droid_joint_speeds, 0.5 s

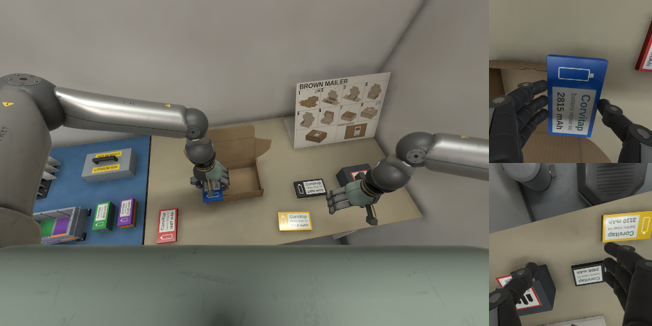R joints 85 73 -119 125 -62 -19 47, 337 -349 153, 0 0 -100, -1 100 0, 91, tips 0 -55 145, 23 54 146, 0 54 147, -23 54 146. L joints 81 29 -112 108 -67 -16 86, 422 118 135, 1 0 -100, -15 99 -1, 67, tips 0 46 145, 23 -38 146, 0 -38 147, -23 -38 147. Torso joints 903. Base. Head 0 60. Camera 121 -1 813, 50 0 -87, 0 -100 0

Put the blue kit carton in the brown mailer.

[0.00, 0.00, 0.00, 0.01, -0.01, -0.01, 0.01, 0.27, 0.000, 0.000, 0.000, 0.000, 0.000, 0.000, 0.000, 0.000, 0.000, 0.000, 0.000, 0.000, -0.13, -0.44, 0.03, -0.70, 0.08, 0.15, -0.21, 0.59, 0.000, 0.000, 0.000, 0.000, 0.000, 0.000, 0.000, 0.000, 0.000, 0.000, 0.000, 0.000, 0.000, 0.000, 0.000, 0.000, 0.00, 0.00]
